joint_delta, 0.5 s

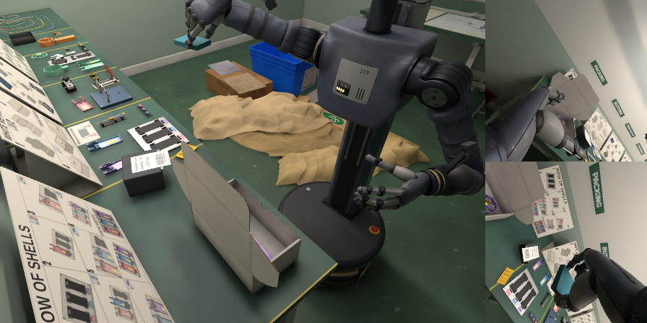R joints 120 44 -74 105 70 -115 27, 501 -269 401, 8 -54 -84, 99 14 0, 32, tips 14 14 124, 15 78 125, 6 45 63, -11 43 56, -22 41 51. L joints -17 28 24 138 83 -40 61, 430 220 203, 34 -94 9, -94 -34 4, 96, tips 15 12 123, 21 -106 124, 4 -106 125, -13 -107 122, -28 -104 102. Torso joints 591. Base. Camera 962 372 670, -52 -54 -66, -71 70 -2

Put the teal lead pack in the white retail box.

R509509445525558638458485t502518498i502482497m500499501r500499500l501499501 L501501501500500499502500 T499
